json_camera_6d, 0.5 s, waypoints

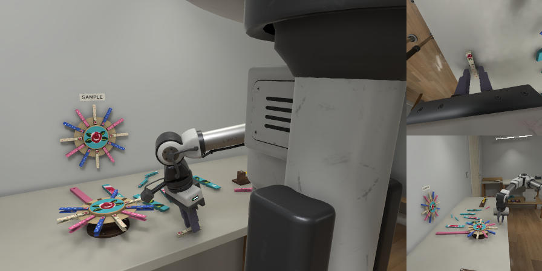R -30 232 738, 21 90 37, -60 -18 78, 20. Base. Camera 398, 2 -98 -20
{"arm": {"position": [-0.030, 0.232, 0.738], "rotation": [-0.770, 0.388, -0.506, -0.601, -0.176, 0.780], "gripper": 0.020}, "base": [0.000, 0.000, 0.000]}

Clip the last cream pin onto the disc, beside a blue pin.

{"arm": {"position": [-0.030, 0.240, 0.739], "rotation": [-0.770, 0.387, -0.508, -0.601, -0.169, 0.781], "gripper": 0.000}, "base": [0.000, 0.000, 0.000]}
